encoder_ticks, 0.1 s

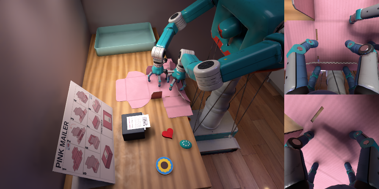R joints 56 16 -67 68 58 -80 -31, 464 -64 15, 0 0 -100, -2 100 0, 100, tips 0 -57 123, 57 0 123, 0 56 123, -57 0 123. L joints 72 23 -94 101 -123 74 57, 377 43 54, 20 2 -98, 71 -69 14, 81, tips 0 47 123, 47 0 123, 0 -48 123, -49 0 123. Torso joints 492. Base. Camera 605 751 795, -2 -66 -75, -99 9 -6
2689,2230,1283,2824,2709,1133,1692,100,0,-57,123,57,0,123,0,56,123,-57,0,123,2867,2310,981,3197,645,2886,2696,81,0,47,123,47,0,123,0,-48,123,-49,0,123,492,0,0,2048

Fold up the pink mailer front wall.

2687,2220,1275,2805,2702,1139,1689,104,0,-57,123,56,0,124,0,60,123,-57,0,124,2855,2300,974,3148,637,2863,2671,66,0,47,123,47,0,123,0,-43,123,-43,0,123,492,0,0,2048
